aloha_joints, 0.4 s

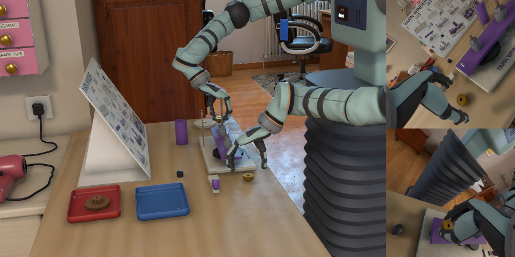R joints 67 38 -80 72 144 -93 -81, 427 -123 81, 0 0 -100, -83 56 0, 18, tips 13 22 104, 20 52 105, 5 54 105. L joints 31 50 -60 115 35 -76 87, 412 164 43, 0 -1 -100, -99 17 -1, 66, tips 12 0 105, 20 -79 105, 6 -79 105. Torso joints 311. Base. Camera 667 1201 529, -11 -94 -34, -99 14 -6
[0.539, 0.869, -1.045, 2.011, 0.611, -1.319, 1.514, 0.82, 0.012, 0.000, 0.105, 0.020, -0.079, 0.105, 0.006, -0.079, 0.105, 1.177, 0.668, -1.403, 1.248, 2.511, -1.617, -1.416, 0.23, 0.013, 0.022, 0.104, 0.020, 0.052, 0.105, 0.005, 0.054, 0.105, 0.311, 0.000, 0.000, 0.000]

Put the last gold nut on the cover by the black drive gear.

[0.514, 0.832, -1.067, 1.933, 0.547, -1.253, 1.491, 0.47, 0.012, -0.015, 0.105, 0.020, -0.062, 0.105, 0.005, -0.062, 0.105, 1.161, 0.656, -1.401, 1.225, 2.499, -1.613, -1.435, 0.04, 0.014, 0.035, 0.101, 0.020, 0.047, 0.104, 0.005, 0.046, 0.102, 0.311, 0.000, 0.000, 0.000]
